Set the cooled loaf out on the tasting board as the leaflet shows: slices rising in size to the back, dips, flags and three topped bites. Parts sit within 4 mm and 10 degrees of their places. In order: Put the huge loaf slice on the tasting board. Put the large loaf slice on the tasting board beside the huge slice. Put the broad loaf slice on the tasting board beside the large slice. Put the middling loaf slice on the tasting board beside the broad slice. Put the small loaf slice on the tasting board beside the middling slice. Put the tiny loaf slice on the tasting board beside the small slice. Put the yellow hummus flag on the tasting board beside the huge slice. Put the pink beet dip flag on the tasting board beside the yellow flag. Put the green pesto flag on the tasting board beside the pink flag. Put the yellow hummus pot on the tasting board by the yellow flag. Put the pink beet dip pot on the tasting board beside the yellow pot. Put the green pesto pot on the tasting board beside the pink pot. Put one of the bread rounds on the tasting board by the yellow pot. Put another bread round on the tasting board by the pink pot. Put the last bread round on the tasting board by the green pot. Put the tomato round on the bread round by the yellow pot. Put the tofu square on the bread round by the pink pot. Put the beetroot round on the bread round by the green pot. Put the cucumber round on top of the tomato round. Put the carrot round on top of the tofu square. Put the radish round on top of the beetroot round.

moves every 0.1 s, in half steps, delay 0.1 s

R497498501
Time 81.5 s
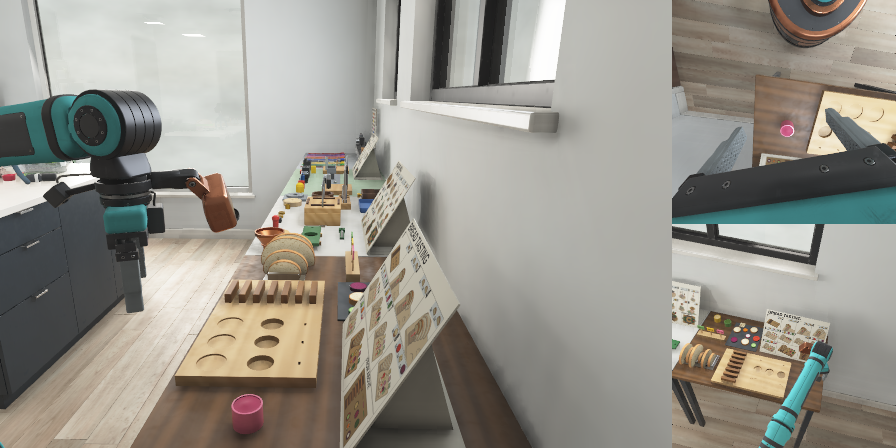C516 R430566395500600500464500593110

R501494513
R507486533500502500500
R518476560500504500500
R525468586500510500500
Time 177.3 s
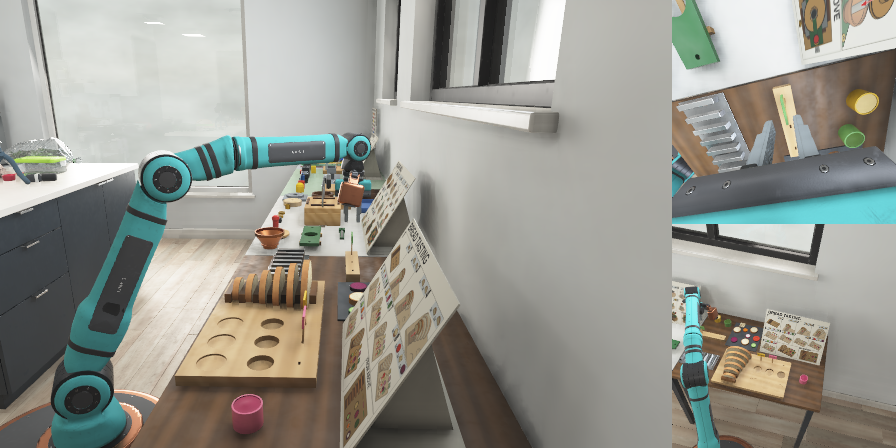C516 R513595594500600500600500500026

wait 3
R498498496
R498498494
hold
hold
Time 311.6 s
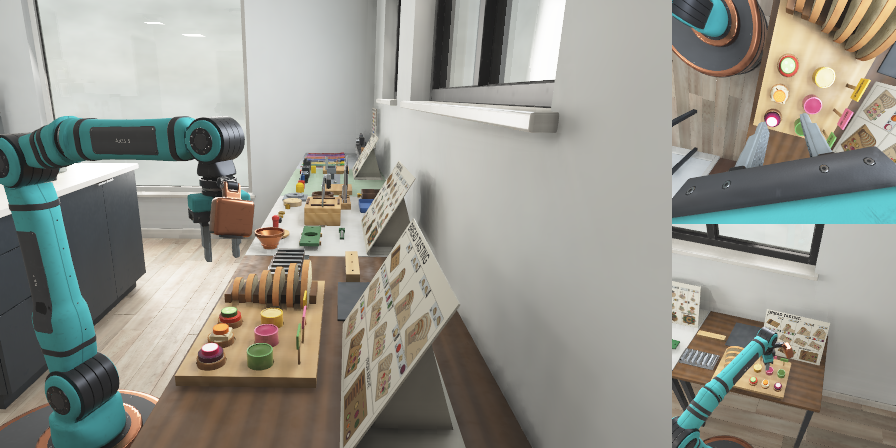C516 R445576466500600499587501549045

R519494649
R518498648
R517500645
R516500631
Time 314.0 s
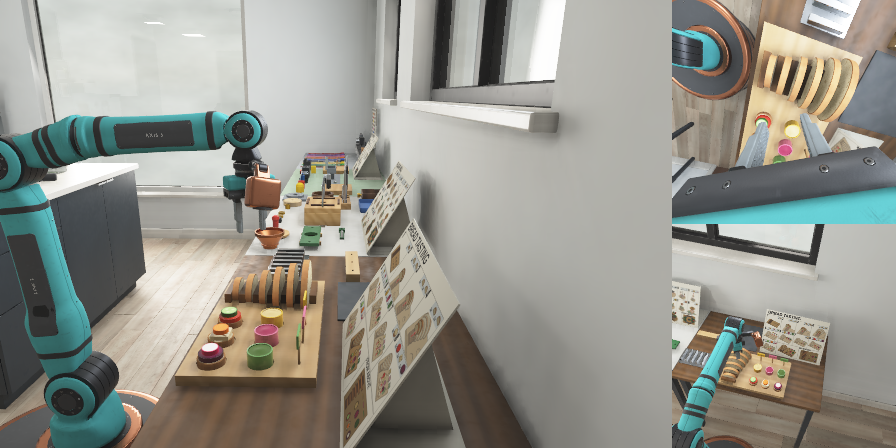C516 R450576504500600500587500549045

hold
hold
hold
hold
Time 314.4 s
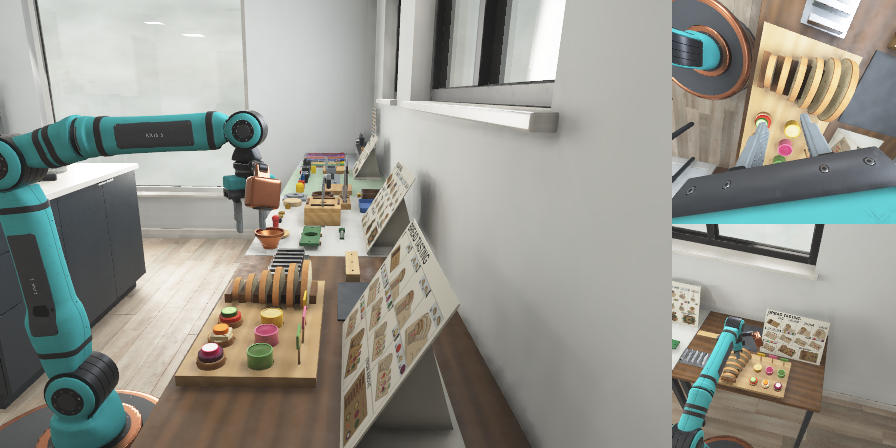C516 R450576504500600500587500549045

done
